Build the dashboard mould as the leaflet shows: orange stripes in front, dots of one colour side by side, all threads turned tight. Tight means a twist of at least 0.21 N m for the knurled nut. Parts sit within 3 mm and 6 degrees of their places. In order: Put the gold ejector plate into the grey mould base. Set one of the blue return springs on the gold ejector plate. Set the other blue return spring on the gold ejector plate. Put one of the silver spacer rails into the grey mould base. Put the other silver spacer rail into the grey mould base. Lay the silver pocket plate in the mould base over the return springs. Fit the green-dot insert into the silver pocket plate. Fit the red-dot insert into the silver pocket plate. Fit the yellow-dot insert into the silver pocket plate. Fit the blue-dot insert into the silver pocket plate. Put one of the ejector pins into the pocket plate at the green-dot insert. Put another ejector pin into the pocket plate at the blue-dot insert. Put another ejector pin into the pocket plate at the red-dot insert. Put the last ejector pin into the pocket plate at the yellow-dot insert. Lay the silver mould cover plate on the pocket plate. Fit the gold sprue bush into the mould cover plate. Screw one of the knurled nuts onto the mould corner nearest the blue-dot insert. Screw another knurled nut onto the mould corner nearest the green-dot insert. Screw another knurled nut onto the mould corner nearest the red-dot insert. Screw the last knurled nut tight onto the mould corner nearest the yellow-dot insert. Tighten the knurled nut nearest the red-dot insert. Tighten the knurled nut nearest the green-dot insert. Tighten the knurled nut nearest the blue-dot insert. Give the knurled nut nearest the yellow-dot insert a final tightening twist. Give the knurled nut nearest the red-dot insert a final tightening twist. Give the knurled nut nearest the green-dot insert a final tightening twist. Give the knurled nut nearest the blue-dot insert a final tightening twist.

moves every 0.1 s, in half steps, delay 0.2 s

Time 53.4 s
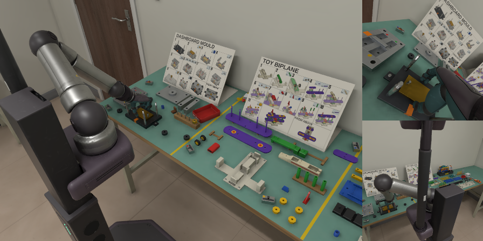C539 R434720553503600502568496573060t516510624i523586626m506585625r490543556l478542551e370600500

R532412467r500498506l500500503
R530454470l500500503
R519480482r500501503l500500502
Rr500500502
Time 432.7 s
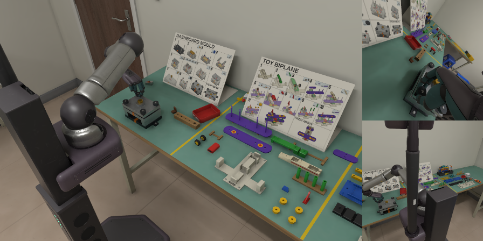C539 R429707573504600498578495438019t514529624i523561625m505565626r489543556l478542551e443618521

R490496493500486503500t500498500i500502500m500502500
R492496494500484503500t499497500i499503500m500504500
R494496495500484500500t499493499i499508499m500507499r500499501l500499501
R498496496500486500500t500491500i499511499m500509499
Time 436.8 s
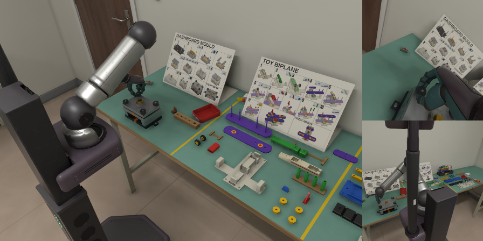C539 R428707573503600503568496573020t514530624i524562625m507567625r490541559l479539553e459601501

R505498494500532500500l500501499
Rt509526490r500501499
Rm498485494l500501499
hold
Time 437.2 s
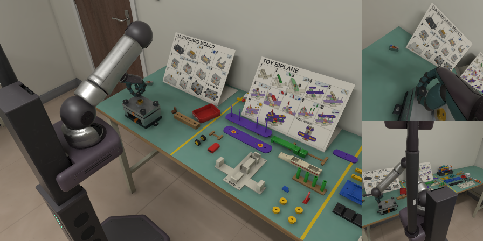C539 R428707573504600503583495556019t511530623i524561625m508568625r490542557l479541552e455602506

hold
R505498494500516497500t510525490
R505498494498528499500e493516517
R505498494500538500500
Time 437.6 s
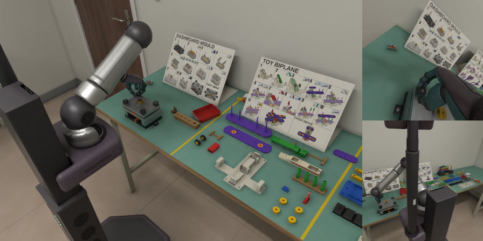C539 R428707573503600503584496554019t512531623i525561625m507568625r490542556l478541551e455603506

R505498494500540500500t511526490i497489496m499484494r499501499
R504498495500532500500
hold
hold
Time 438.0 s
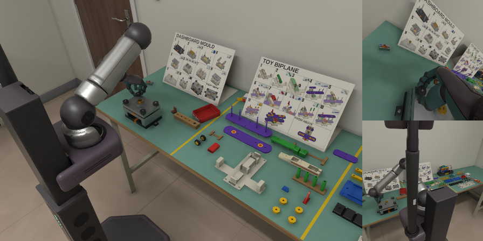C539 R428707573504600502592496540019t512531623i525561625m506568625r490543556l478541551e454605509

Rt513526490i496488496
hold
hold
R505496494500496500500t507514496i498494498m499492497
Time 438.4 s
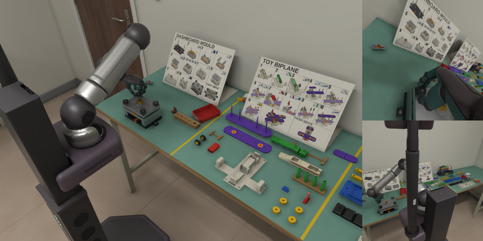C539 R428707573504600502594496533019t512531623i525561625m507568625r489543556l478542551e453606510

R506496492500490500500t499500500i500500499m500499500
R506496492500484500500t500498500i500502500m500502500
R505496494500484497500t500496500i500504500m501504500
R502496494500484497500t501491500i500511500m500510500r500499502l500499501
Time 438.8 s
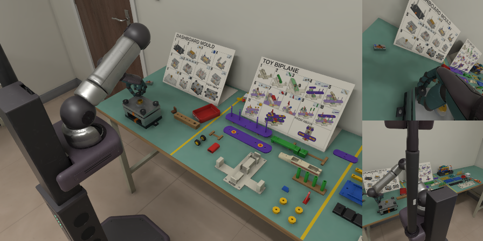C539 R428707573504600502593496535021t512529624i526562625m506568625r489543556l478542551e453605509

R500496497500486500500t502490500i499512500m500506500r501496503l501498505
Rt502493500i498508500m500502500r500499505l500499504
Rt502498500i498502500r500499503l501498504
Rr500501505l501499504
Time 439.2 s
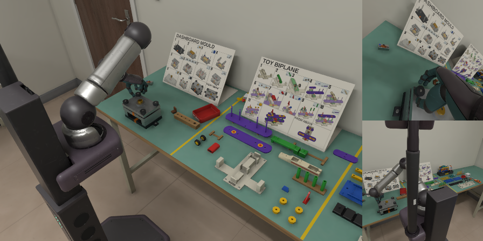C539 R429707572505600502590495544039t513521624i526573625m507576625r490541558l478540552e454604508

Rl501500504
Rr500501503
Rr500500502
R503484490500494500500l500500501
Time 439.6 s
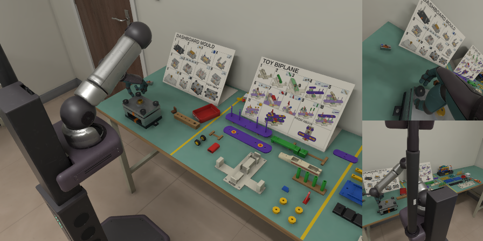C539 R429707572504600502589496545042t515519624i524575625m507575625r490541563l479539558e454604507

R505456479500482500500r500499501
R512444454500464500500r500499501
R523454418500446500500e547432393
R532476387500432500500e557436366
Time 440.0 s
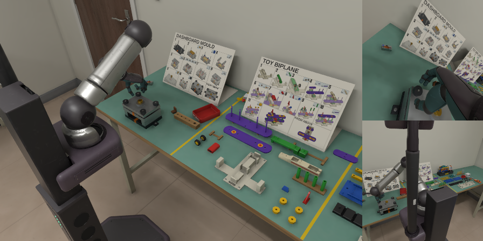C539 R429703571504600502586496550042t515519624i524575625m507575625r490541565l479539560e455601505

R536490367500424500500e560442345
R534498363502420501500
R532504362502420501500
R526516380499430502500
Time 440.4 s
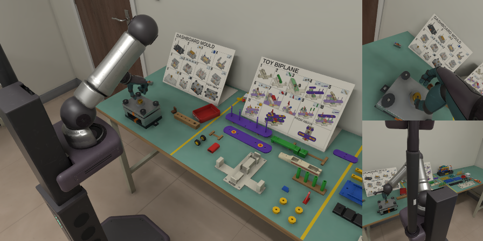C539 R434699553503600503561495579042t515519624i524575625m507575625r490540566l479539560e463590485

R518536411499446502500e546522394
R510546450499464502500t500504500i500496500m500495500
R504542478
R500528493500492500500i500496500m500495500
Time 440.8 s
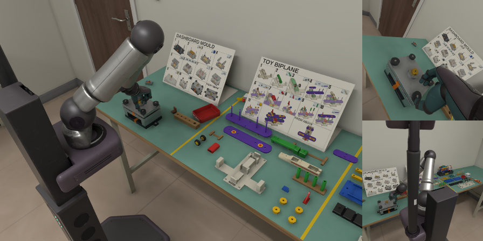C539 R439703534501600504524496597040t515519624i524574625m507574625r490540566l479539560e473589458

Rt500503500i500496500m500495500
Ri500496500m500495500
Rt500503500i500496500m500495500
Rt500503500i500496500m500500499
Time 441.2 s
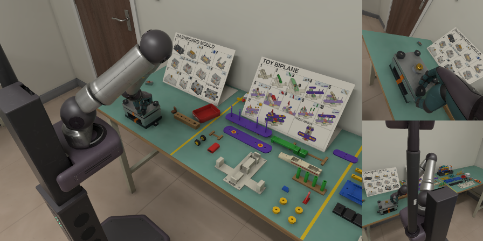C539 R439707533501600504521496598031t515523624i524569625m507568625r490540566l479539560e476593458

Rt500503500i500496500m500500499
Rt500503500i500496500
Rt500503500i500501500
Rt500503500i500501500m499500500
Rt500499500i500499500
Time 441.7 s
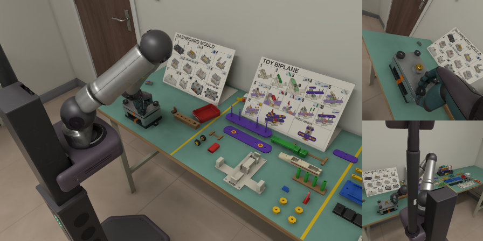C539 R439707533501600504521496598025t515527624i524565625m507568625r490540566l479539560e476593458

Rt501507499i499494499m500495499r500500499l500500499
Rt501513496i499491497m500492497r500500497l501500497
R501500498500502500500t501514496i499492498
R500500500500512500500t501516495i499491497m499492497r500500497l501501497
R500498500501524498500t501517494r500500497
R499498502501542498500t502518494i498490497m500491497r500500497l500500498
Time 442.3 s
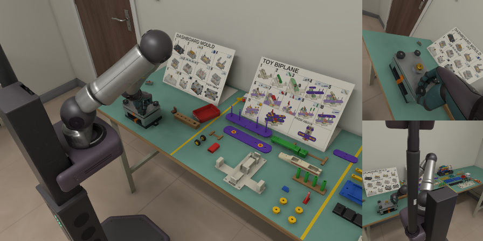C539 R439707533501600504521496598021t515529624i524564625m506567625r490540563l479539557e476593458

R500498500501554498500t503521493i498489497m500490496r500500497l500500498e503522550
R500498500500562500500t504524492i498489497m500488496r500500497l500500498
R501498498500564500500t506527490i498489496m499487495l500501498
R501500498500554500500t507527490r500501498l500501498
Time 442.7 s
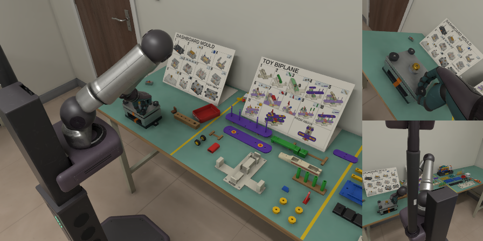C539 R439707534502600504543495590020t512529624i524562625m507567625r490540560l479540554e476595463

R501500498500540500500t509527490l500501498e495518544
R502498497498530499500m499486494r500501499
R502498497498524499500
R500498497500494500500t511527490r499501499
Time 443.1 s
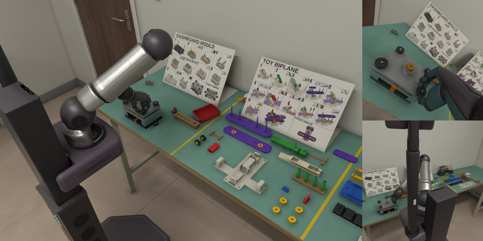C539 R439707534503600504567496574020t510530623i525561625m507567625r490541557l478541552e475598472

hold
hold
Rt511527490i496489496r500502499
hold
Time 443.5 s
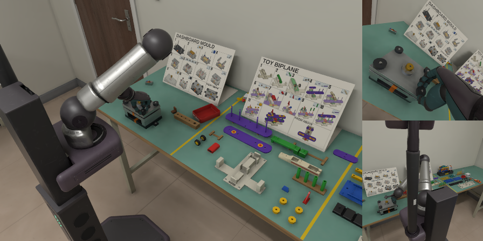C539 R439707534503600503567496574020t512530623i525562625m506567625r490542557l478541551e475598473

R500498497500506500500
R500498497501520498500
R501500498501536498500t512527490i497488496
R501500498501544498500e493520547
R501498498500548500500
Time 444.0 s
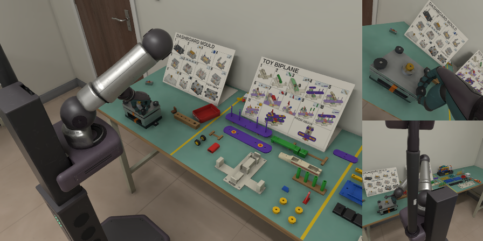C539 R439707534503600503569496573020t512530623i524562625m506567625r490543556l478541551e475598474

R501498498500550500500
R500498497500546500500
R500500497500532500500t513527490
hold
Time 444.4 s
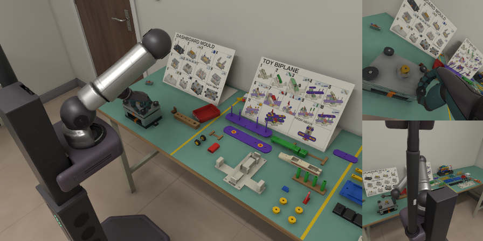C539 R439707534504600503585495553020t512530624i524562625m506567625r490543556l478541551e474601481

hold
hold
R502500494498512499500t514527489m499485494
R502500494498520499500e503512512
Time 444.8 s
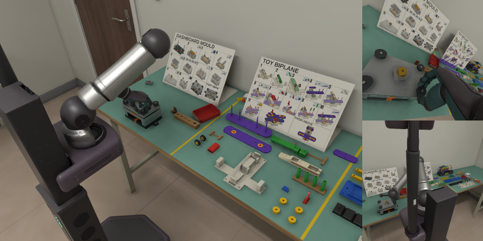C539 R439707534504600503591495541020t512530624i524562625m506568625r490543556l478541551e472602485

R502500494498528499500
R502500494500530500500
R502498494500524500500t514527489i497486495
hold
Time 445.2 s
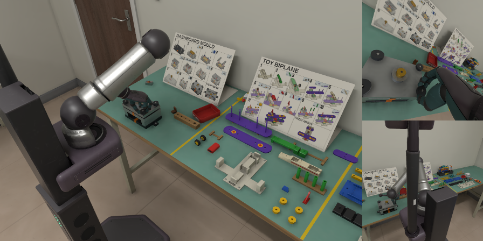C539 R439707534504600502594495534020t513530623i524562625m505567625r490543556l478541551e472604487

hold
Rt510526490i496485495m500484494
Rt498519493m500483493
Rt490508498m500487495
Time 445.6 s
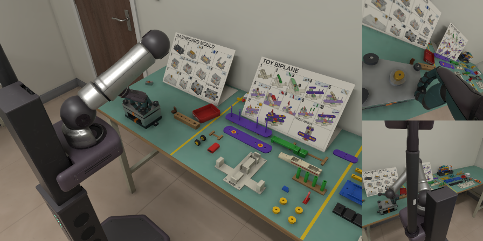C539 R439707535504600502597495525013t526536622i524560625m505567625r490543556l478541551e472605489

R497500488499508502500m500487495
R497500488499524502500t490507498i498488496m501486495
R497500488497538500500t490507497
R497500488497546500500t490508496i498487495m500484494
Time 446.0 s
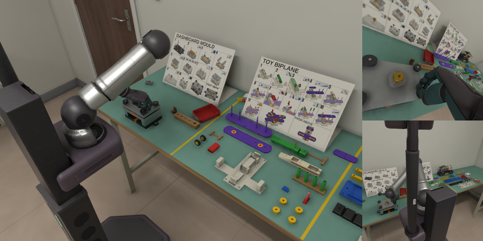C539 R439707535505600502597495523000t528550618i523558624m505564625r490543556l478541551e472605489

R497500488497548500500t490509496i497487495
R495502486497548500500t491510496e498526523
R496502485497540500500m500483493
R495502484497526500500t492511495i497488495
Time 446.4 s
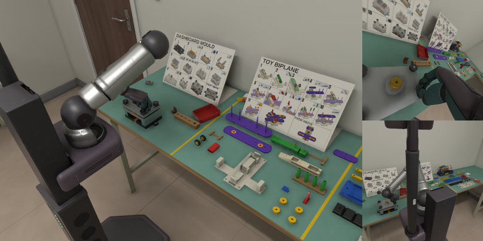C539 R440707535505600501600495500000t527549618i524556625m506565626r490543556l478541551e470607493

R492502484499512502500i497487495m499483493
Ri498487495
hold
hold
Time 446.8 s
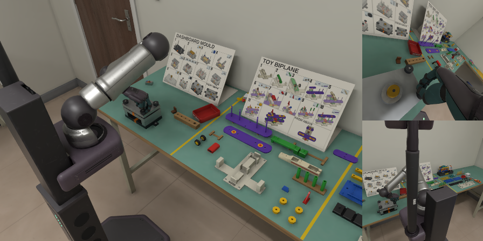C539 R440707535505600500598495482000t527551618i523556625m507563626r490543556l478541551e470610495

R500498497500500500500
hold
hold
Rt493511495i496488495m500484493
hold
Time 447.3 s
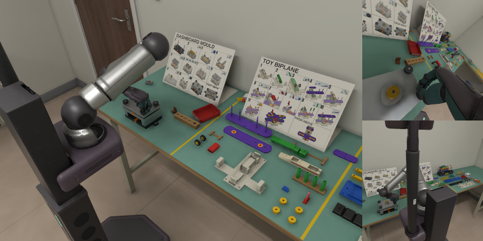C539 R441707535506600500598494482000t526550618i524554624m506561626r490543556l478541551e470610495

R500498497500500500500i497488495
hold
Rt494511494i498489496m498485493
Rt493510493
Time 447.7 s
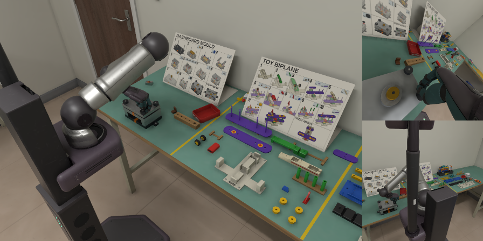C539 R441707536506600501598494481000t525550619i522554624m507560626r490543556l478541551e470609495

hold
R494500495499496502500t494507494i499490496m500488494
R486500489498492503500t493494500i500502500m500497497r500499502l500500501
R481502486496488505500t491475504i502516502m500510500r500498506l500499503
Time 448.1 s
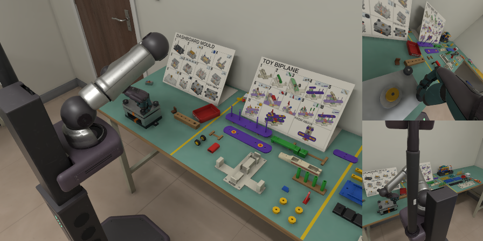C539 R442707536506600500598494481000t525549618i521555625m506558625r490543556l478541551e470609495

R481500486498484503500t490466505i502523502m500516500l501498507
R485500487498482503500t488463507i501518501m500515500r500499504l500499504
R490502487499482502500t485463506m500509500r500500502
R488504489498484503500t483463506i500501499m500502500r500500502l500500502
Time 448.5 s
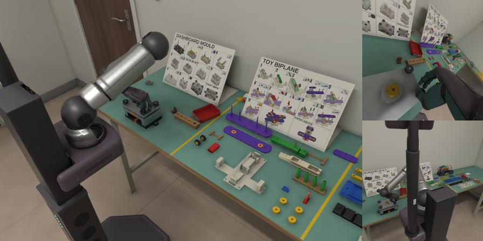C539 R440706535506600500599494487017t527540617i523573627m506570625r490541561l479540556e470609494

Rt480466505r500500502
Rt497499501i500499499r500500502
Rt503511501r500500502l501500501
Rt505513500
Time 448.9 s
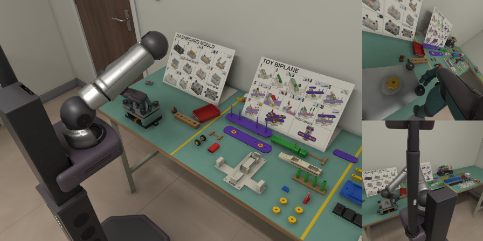C539 R439707534505600499600495495057t510504623i523577626m506575625r490541564l478540558e470608494

Rt503508500i500499500r500499501
hold
Ri501499499
Rt501501500
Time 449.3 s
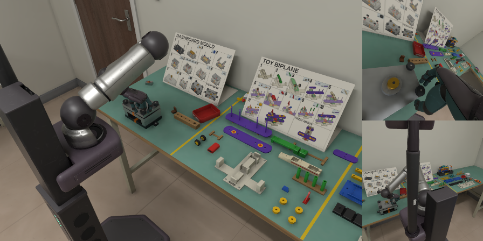C539 R439707534505600499600495495042t514518624i524575625m506575625r490540566l479540559e470608493

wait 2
R503474502502488501500
R510452510502472501500
R532446531502450501500e514454433
R553464549501430498500e525464419
R570486567501416498500e534482413
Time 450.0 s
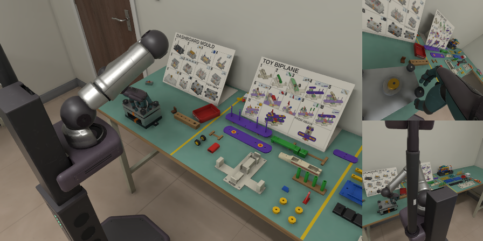C539 R439704535504600500600496501042t515518624i524575625m506575625r490540566l479540559e470605491

R572504571501412498500e536494417
R555524553501428498500e535512439
R532540531503448500500t500504500i500496500m500495500
R513542512502470501500
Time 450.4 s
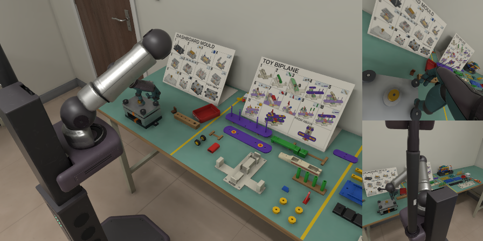C539 R449700545504600502590496543042t515518624i524575625m506575625r490540566l479540559e475600477

R505534504i500496500m500495500
Rt500503500i500496500m500495500
R500508497i500496500m500495500
Rt500503500i500496500m500495500
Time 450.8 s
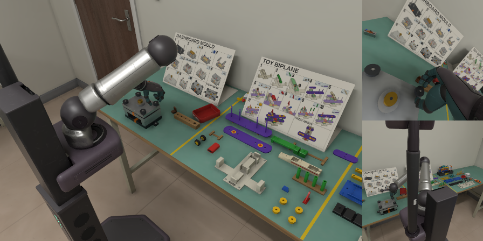C539 R453706549503600503578496563034t515522624i524571625m506570625r490540566l479540559e479604473

Rt500503500i500496500m501500500
Rt500503501i500496501m500501500
Rt500503500i500498500
Rt500504500i499501500
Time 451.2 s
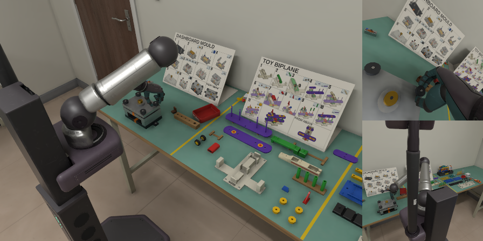C539 R453707549503600503578496563027t515525624i524566625m506566626r490540566l479540559e479605474

Rt500501500i499498500m500499500
Rt500509498i499492498m500495498r500500499
Rt501518495i499487497m500490497r500500497l500500497
Rm500491497
Rt502518495i498488497r500500497
R498498499500508500500r500500497l501501498
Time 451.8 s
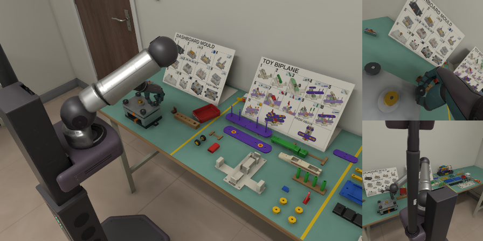C539 R453707549503600503578496563023t515528624i524565626m506566625r490540565l479540558e479605474

R498498499500522500500l501501498
R498500499500534500500r500500497l501501498
R498500499500542500500l500500498
R498500499500544500500t504519494i498489496m499491496r500501497l500500498e489516542
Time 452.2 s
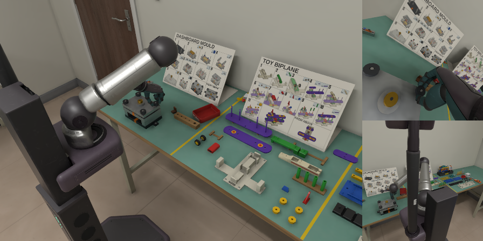C539 R453707549503600503582496557022t514528624i524564626m507566625r490540561l479540555e478606476

R498498499498544499500t506522493i498488496m499490496l500500498
R500498497498536499500t507524492i498487496m499488496r500501498
R499498494498524499500t507524491m499487495l500501499
Ri497488496r499501499l500501499
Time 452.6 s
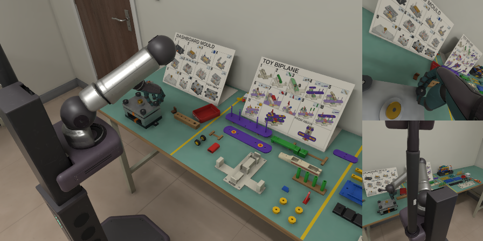C539 R453707550504600502593496536020t514530624i524562625m506566625r490541558l479541552e476608483

hold
hold
R502498494500516500500t505522492m500486494r500501499e501512508
R502498494500530500500
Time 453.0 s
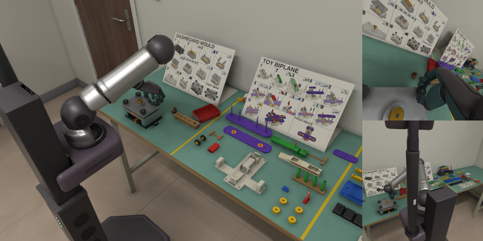C539 R453707550504600501596496529019t515531624i524562626m506567626r490542557l478542551e476608485

R502500494500542500500
R502500494500548500500
R500498493500550500500
R502498491498548499500
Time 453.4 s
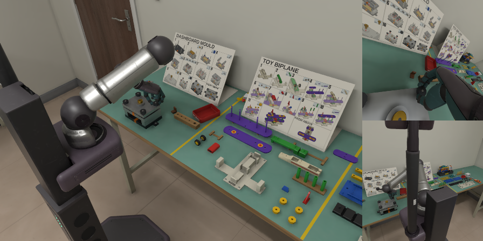C539 R453707550504600501598496517019t514531624i524562625m506567626r490543556l478542551e475610487

R500498490498534499500
Rt508522492m499484493
hold
hold
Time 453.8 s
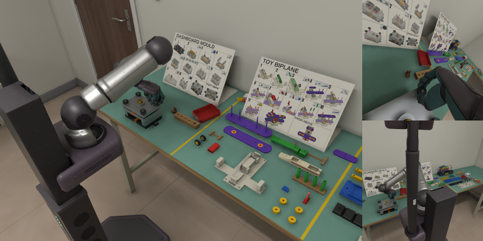C539 R453707550505600500600495492019t512531623i524561625m507568626r490543556l478542551e473612492

Rt510522492m498483493
hold
R500498497500500500500
hold
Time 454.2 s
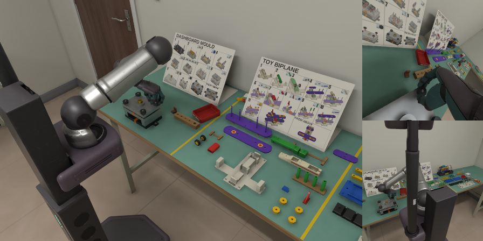C539 R453707550505600500599495489019t513531623i524561625m507568626r490543556l478542551e473613493

hold
hold
R500498497500500500500
hold
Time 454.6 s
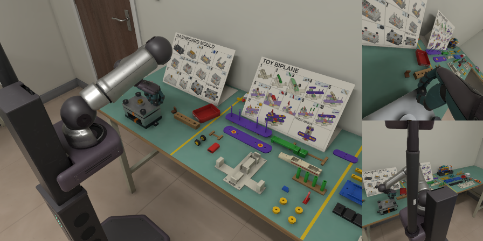C539 R453707550505600500599495490019t514531624i524561625m507568626r490543556l478542551e473613493

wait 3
R500498497500500500500
Rt510522492i498490496
hold
hold
R500498493500498500500t504514496i499494498m499489496
R496496485499492502500t491496501i500501500m500499500
R496496485499486502500t490491502i500504501m501503501
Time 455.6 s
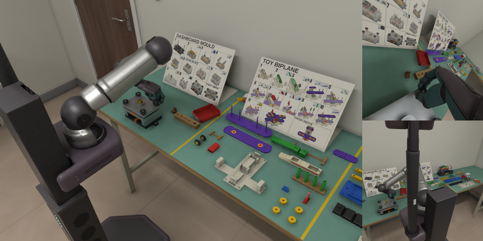C539 R454707551505600500599495491011t525538622i524559624m506567625r490543556l478542551e473613493

R498496486499484502500t490490501i500505500m501505500
R500498490500484500500t493489500i500510500m500508499r500499501l500499501
R502498494500486500500t497489500i499512499m499509499r500497503l500500503
R500498497t500492501i499511500m499503500r500498506l500499503
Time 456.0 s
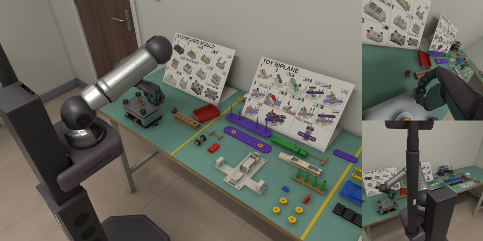C539 R453707549505600500600495498026t516528624i524566625m507571626r490543556l478542551e473611491

Rt501497501i500504500m500499500l501498506
Ri500499500r500500503
Ri500498500r500500502l500500503
Rr500500502l500500502
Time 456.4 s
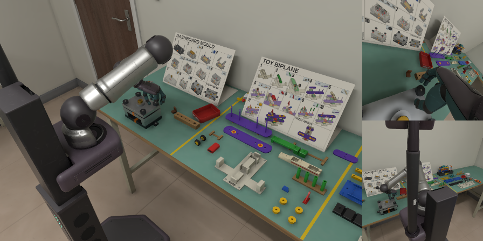C539 R453707549504600500600496502043t515519624i524577625m506576625r490540562l479540556e473611490

Rr500500502
R496484499500492500500r500500502
R484456501500480500500r500500502
R455444507500460500500
R418456514502438501500e488468493
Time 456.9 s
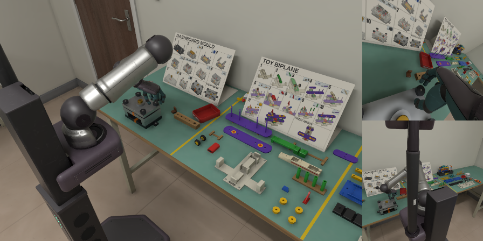C539 R453706549504600500600496505041t515519625i524575625m506575625r490540565l478539559e473610490

R386478520500420500500e484484511
R371492524500412500500e483494523
R365498525500410500500e479498529
R365502525502410501500e480502530
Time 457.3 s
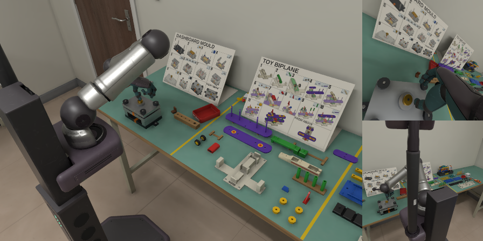C539 R439699552504600502592496539041t515519625i524575625m506575625r490540566l478539559e471605488

R383514520502420501500e486512529
R418534514502436501500e495526526
R455544507502458501500t500505500i500496500m500495500e503532520
R482542501e507530515
